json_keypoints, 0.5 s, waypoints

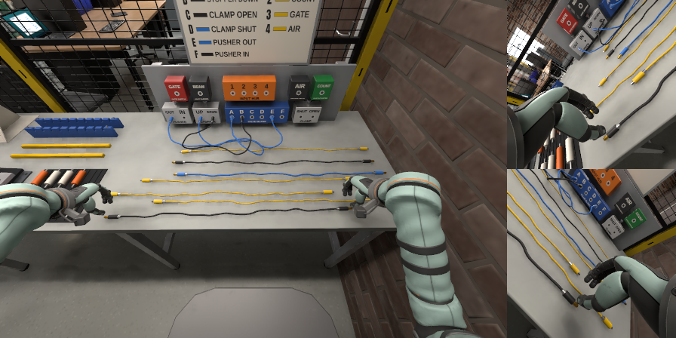R 397 -283 74, 1 -5 -100, 100 7 0, 23, tips 13 22 105, 20 57 105, 5 57 105. L 374 418 75, 0 6 -100, -100 -6 -1, 22, tips 12 -22 105, 20 -57 106, 5 -57 105. Base. Head 0 45. Camera 123 -3 553, 63 0 -78, 0 -100 0
{"right": {"points": [396.6, -277.7, 193.8, 375.9, -284.8, 73.9, 418.5, -281.6, 74.0], "thumb": [12.6, 21.5, 104.5], "index": [20.0, 56.9, 105.2], "middle": [5.0, 56.9, 105.1]}, "left": {"points": [373.2, 411.4, 195.1, 352.7, 417.1, 75.1, 394.4, 419.8, 75.4], "thumb": [12.4, -22.3, 104.8], "index": [20.1, -56.6, 105.6], "middle": [5.2, -56.8, 105.1]}, "base": [0.0, 0.0, 0.000], "head": [-0.001, 0.785]}

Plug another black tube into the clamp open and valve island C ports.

{"right": {"points": [402.7, -274.4, 192.4, 381.1, -281.9, 72.7, 423.6, -278.8, 72.4], "thumb": [12.7, 21.5, 104.5], "index": [19.8, 57.4, 105.2], "middle": [4.9, 57.1, 105.3]}, "left": {"points": [379.3, 414.7, 191.6, 357.6, 419.9, 71.8, 399.6, 422.6, 71.7], "thumb": [12.3, -22.4, 104.8], "index": [20.0, -57.1, 105.5], "middle": [5.0, -57.5, 105.2]}, "base": [0.7, 0.4, 0.000]}
